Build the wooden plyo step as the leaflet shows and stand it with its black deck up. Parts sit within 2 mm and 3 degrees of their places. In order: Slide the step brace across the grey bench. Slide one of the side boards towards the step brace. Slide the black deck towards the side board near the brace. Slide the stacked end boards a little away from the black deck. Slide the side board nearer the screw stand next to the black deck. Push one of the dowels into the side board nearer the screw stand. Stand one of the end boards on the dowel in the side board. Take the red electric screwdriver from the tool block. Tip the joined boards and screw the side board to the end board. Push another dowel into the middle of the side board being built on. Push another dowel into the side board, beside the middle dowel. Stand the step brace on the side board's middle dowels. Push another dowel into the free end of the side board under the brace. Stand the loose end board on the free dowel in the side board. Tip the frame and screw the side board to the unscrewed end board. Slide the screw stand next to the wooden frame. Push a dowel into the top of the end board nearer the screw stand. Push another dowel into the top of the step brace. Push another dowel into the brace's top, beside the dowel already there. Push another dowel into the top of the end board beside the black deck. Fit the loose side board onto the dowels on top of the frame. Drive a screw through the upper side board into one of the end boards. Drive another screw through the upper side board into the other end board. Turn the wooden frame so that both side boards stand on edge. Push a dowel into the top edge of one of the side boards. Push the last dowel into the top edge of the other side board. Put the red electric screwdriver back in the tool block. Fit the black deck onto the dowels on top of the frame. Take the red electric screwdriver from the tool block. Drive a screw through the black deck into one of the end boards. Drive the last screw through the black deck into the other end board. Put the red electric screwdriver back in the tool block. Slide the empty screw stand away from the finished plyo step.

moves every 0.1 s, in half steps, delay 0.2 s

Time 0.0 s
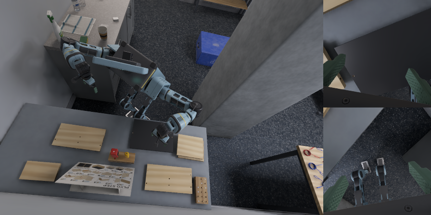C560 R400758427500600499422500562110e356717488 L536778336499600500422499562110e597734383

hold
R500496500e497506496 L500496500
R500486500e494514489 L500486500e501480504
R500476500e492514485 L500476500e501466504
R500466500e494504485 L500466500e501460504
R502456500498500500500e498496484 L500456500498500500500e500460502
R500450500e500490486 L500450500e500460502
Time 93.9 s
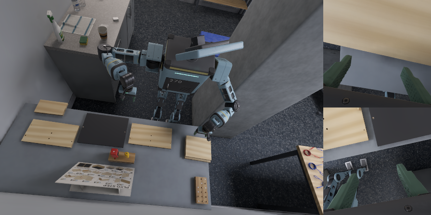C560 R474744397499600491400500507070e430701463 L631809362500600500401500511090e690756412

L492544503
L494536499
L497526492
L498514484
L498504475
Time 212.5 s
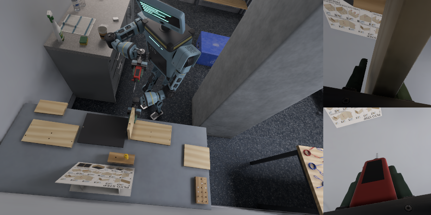C560 R487713428491500400600500491042e429724525 L484790372491484402600502490040e559782452

L503504521499500498500
L503508539499498498500
L504512557
L505512568
L506512574
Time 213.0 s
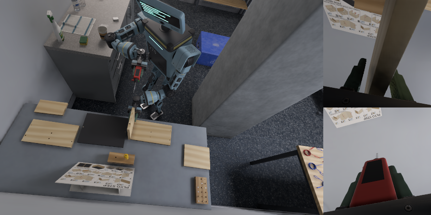C560 R487713428491500400600500491042e429724525 L485792380491483402600501491040e561783456

L505510568
L504508553e511504524
L502504533e508502511
L503502514
hold
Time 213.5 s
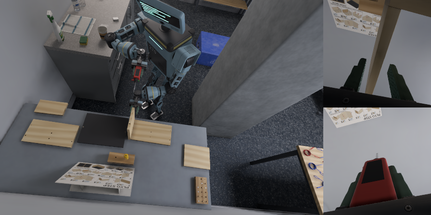C560 R487713428491500400600500491042e428724525 L486795396491483402600501491040e564785465

L500500500
hold
R496506505498502496500 L506496506
R484524513496508489500 L521486518
R472546524495516478500 L541476533
R463564536492520468500 L554464546
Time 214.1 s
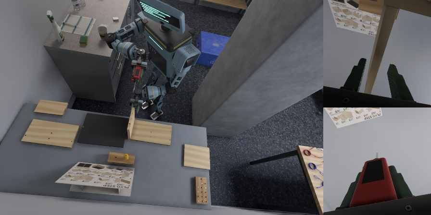C560 R486714428490500401599497490042e429725525 L488794397492483402600501491040e564785465

R457578546488524461500 L558462548500500500500
R454582554488526457500 L549468539
R455580556487526455500 L532478526
R455582556487526455500e529572571 L516490512
R457584560489528454500e530562572
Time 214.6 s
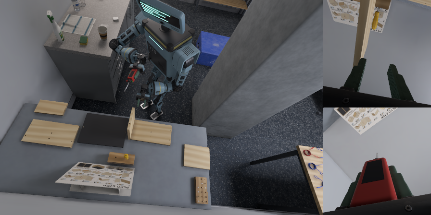C560 R474737442466498406586458470042e435752542 L501785409491484402600501491040e582786475

R458582561489528454500e534556570
R459582563488528457500e535548572
R462586564488528457500e534542570
R465584565488528457500
R467586566489528458500
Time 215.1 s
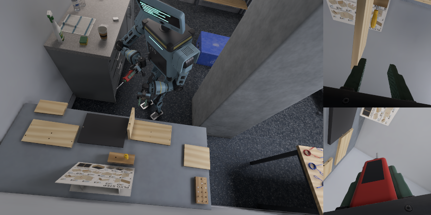C560 R462760459444507417550424459042e444767562 L502785409491483402600501491040e582786475

R469584569487528459500
R474584569487528459500
R476584570488528461500e526510556
R479584571488530461500e524506553
R484584570488530461500e526502552
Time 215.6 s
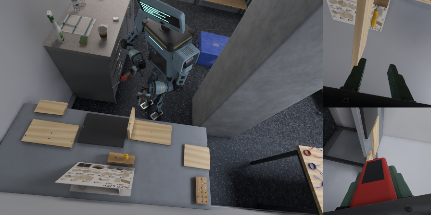C560 R454784478430524433505408462042e453773581 L502785409491483402600501491040e582786475

R487586573488530461500e527500554
R490584574489530463500e523498551
R493584575489530463500
R495582575487530464500
R499584578487532464500
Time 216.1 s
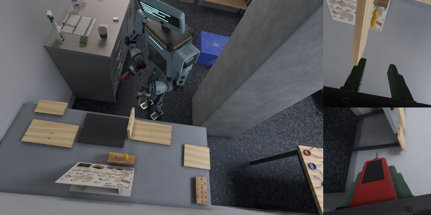C560 R451806497425542448466409475042e458773592 L502785409491483402600501491040e582786475

R503582576486534462500
R503582576486534462500e514488538
R507582576487534464500e510486535
R511578578487536464500
R513578577487536464500
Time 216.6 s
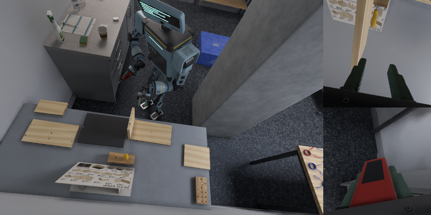C560 R451832520431564466430429506042e465770607 L502785409491483402600501491040e582786475

R513580579489538463500 L500500500
R515576578487538464500
R518576579487540464500
R519576581486540462500
R520574578486540462500e501482522
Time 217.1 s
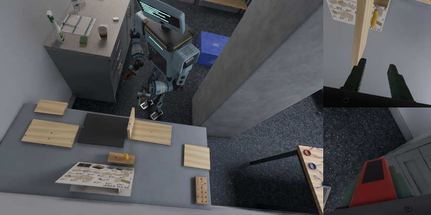C560 R455854542448583479419459542042e469766616 L502785409491483402600501491040e582786475

R518572579488538461500
R516568580489536463500
R514556572491534466500
R512540560495526473500
R507524537496516484500
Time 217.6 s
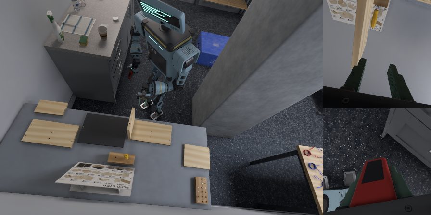C560 R459872562471594483430491571042e470762620 L502785409491483402600501491040e582786475

R504510516498506492500
R502500504
hold
hold
hold
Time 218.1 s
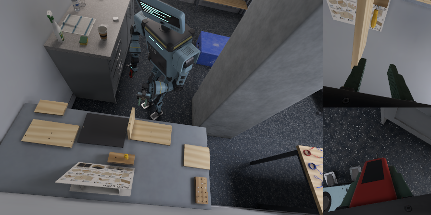C560 R460877569480596483437500577042e469761622 L502785409492483402600501491040e582786475

B500503500
B501507500
B501510500
B502514500
B502517501
B502520501
B503524500
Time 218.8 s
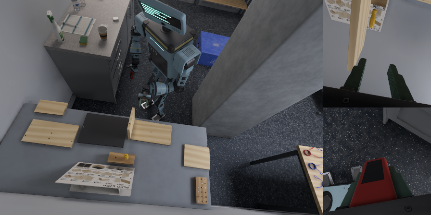C560 R463877564480596483437500577042e472761616 L505785405492483402600501491040e585786470

B503527500
B503529501
B503531501
B504533500
B504535500
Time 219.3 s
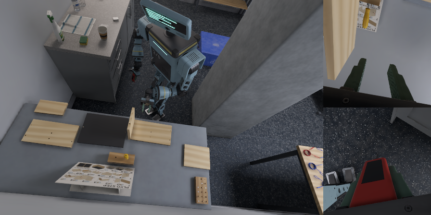C560 R471877552480596483436500577042e481761603 L513785393492483402600501492040e594786457

B504536501
B504537501
B504537501
B505538500
B505538500
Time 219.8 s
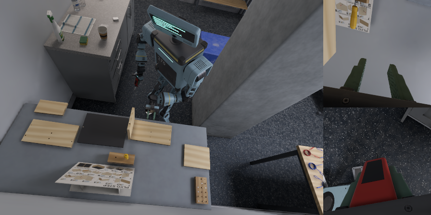C560 R481877535480596483436500577042e491761586 L524785376492483402600501492040e605786440

B504537501
B504536501
B504535501
B503533500
B503531500
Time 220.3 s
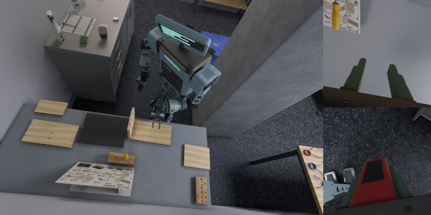C560 R493877517480596483436500577042e503761569 L536785358492483402600501492040e616786423

B503529501
B503527501
B503524500
B503520500
B502517500
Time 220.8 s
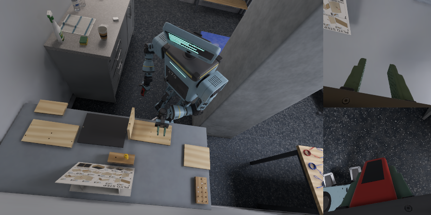C560 R502877503480596483436500577042e511761556 L545785344492483402600501492040e625786410

B501513500
B501510500
B501507501
hold
hold
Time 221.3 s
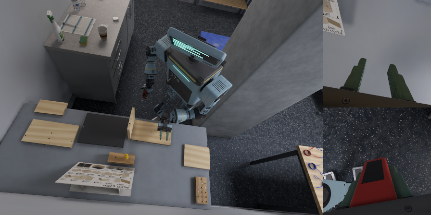C560 R506877497480596483436500577042e515761550 L550785338492483402600501492040e629786404

hold
L500498487497508490480
L497500470496518480500
L497500456492526468500
L496498450488532461500
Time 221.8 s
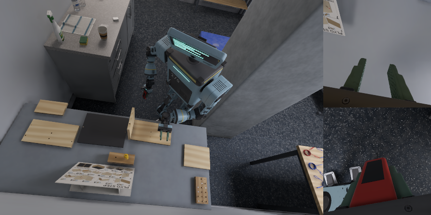C560 R506877496480596483436500577042e515761550 L550784335487483402599496488028e633785401

L498498449487536459500
L499500451488536456500
L504504452486536457500
L505508454486536457500e568454414
L507508453486534456500e562444413
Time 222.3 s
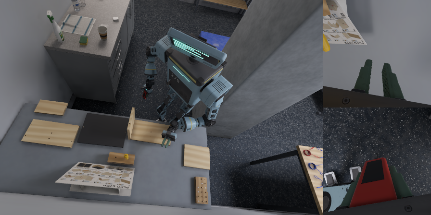C560 R506877496480596483436500577042e515761550 L549784322451485414582458461020e652779382

L510508451486534456500e556436414
L514510454488534456500e550426415
L515512456488536456500e544418411
L518508457488536456500
L522512457488534456500
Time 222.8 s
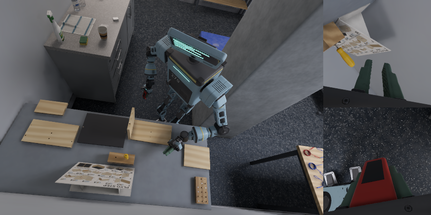C560 R506877496480596483436500577042e515761550 L551786309422502437541426447020e667760358

L526506459489534458500
L532508463490536456500
L537504462490536456500
L544500463488536456500
L552496466489536458500
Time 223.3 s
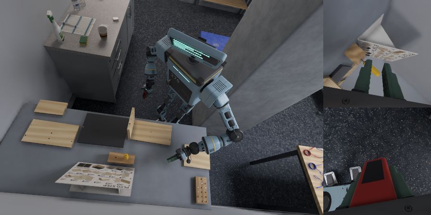C560 R506877496480596483436500577042e515761550 L558788299412532465488414451020e672735339

L560496468489536458500
L569490468488536456500
L574486470488536456500
L583482469487538459500
L591480472487540459500
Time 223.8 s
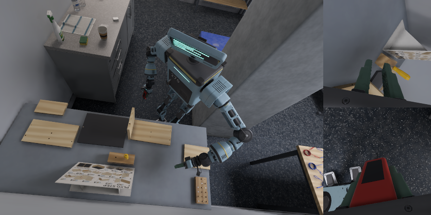C560 R506877496480596483436500577042e515761550 L572787290421560487445422471020e674723336

L597476474486540460500e480384475
Re500498500 L601472473486538460500e478390484
L606468473487538462500e486414499
L609474474487538462500e488434502
L608470472487538462500e488442504
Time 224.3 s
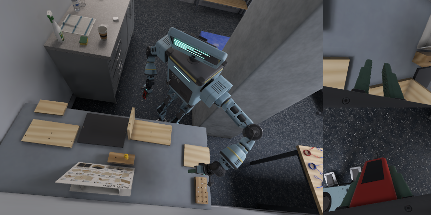C560 R506877496480596483436500577042e515761550 L599780281451587502413451511020e670692331

L607472475487538462500e488450504
L606470473488538461500e489456506
L603476473489536463500e486462503
L576506473493530470500e486492494
L546542476495522478500e481522481
